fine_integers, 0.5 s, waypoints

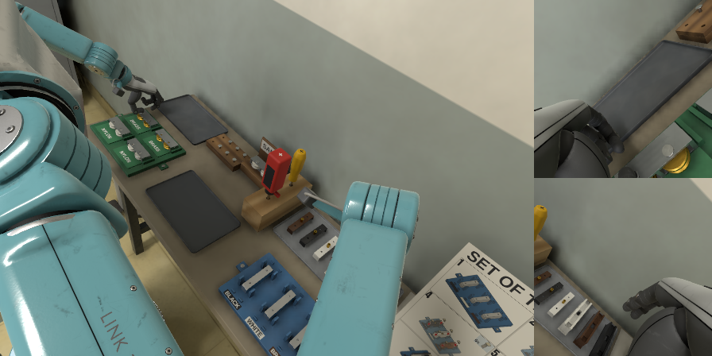R 404 -441 264, 0 0 -100, 100 0 0, 96, tips 15 -12 123, 21 106 124, 4 106 125. L 433 353 31, 0 0 -100, -100 -1 0, 11, tips 17 -29 104, 18 -66 108, 6 -44 74. Base. Camera 42 -502 706, 56 44 -71, 73 -66 17
40446,-44081,26401,22183,22200,21,9600,1504,-1202,12308,2121,10563,12425,405,10632,12533,43311,35316,3137,22264,-22143,8,1055,1662,-2919,10445,1768,-6592,10824,650,-4356,7389,0,0,0

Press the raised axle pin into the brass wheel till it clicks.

40532,-44055,26356,22186,22205,6,9600,1500,-1198,12309,2123,10560,12426,403,10630,12534,43227,35271,1848,22260,-22129,-13,1307,1856,-2608,10883,1765,-6596,10818,651,-4361,7379,8,-3,-3
